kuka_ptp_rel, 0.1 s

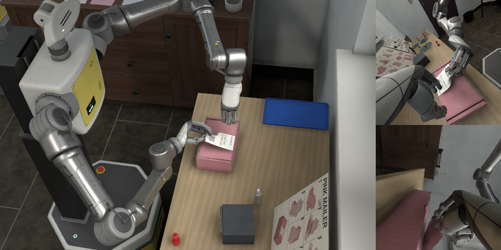R joints 41 43 -80 112 -53 -24 41, 542 41 846, 87 32 -38, -23 94 26, 0, tips 19 50 132, 26 56 135, 6 51 133, -12 47 129. L joints 83 56 -84 107 105 -51 -28, 609 114 898, 0 14 -99, -2 99 14, 41, tips 14 -22 134, 25 -79 136, 6 -79 135, -11 -79 131. Torso joints 665. Base. Camera 777 -1094 2259, -17 63 -76, 98 19 -6

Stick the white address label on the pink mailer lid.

R: PTP_REL {A1 -0.26, A2 -0.17, A3 0.20, A4 -0.28, A5 -0.33, A6 0.24, A7 0.14}
L: PTP_REL {A1 -0.01, A2 -0.07, A3 0.00, A4 -0.07, A5 0.00, A6 -0.03, A7 0.00}
L: GRIP(40.2)
